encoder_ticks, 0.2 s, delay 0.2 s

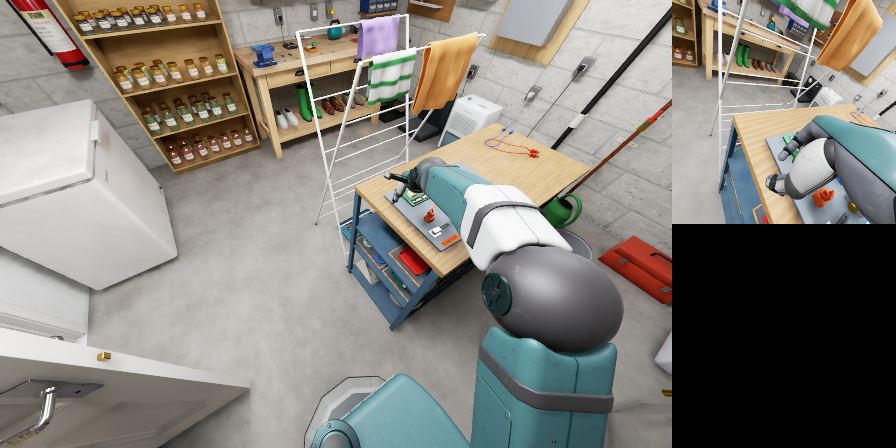R joints -55 38 78 27 24, 435 588 144, -17 18 -97, 81 59 -3, 14, tips 15 27 125, 15 67 126, 6 44 74. Torso joints 579. Base. Head 58 52. Camera -22 237 684, 33 52 -79, 85 -53 0
1420,2482,2933,2350,2324,14,15,27,125,15,67,126,6,44,74,579,0,0,2048,2708,2640

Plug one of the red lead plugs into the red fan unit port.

1420,2483,2932,2350,2324,14,16,27,125,15,68,126,6,43,74,579,94,0,2048,2707,2639
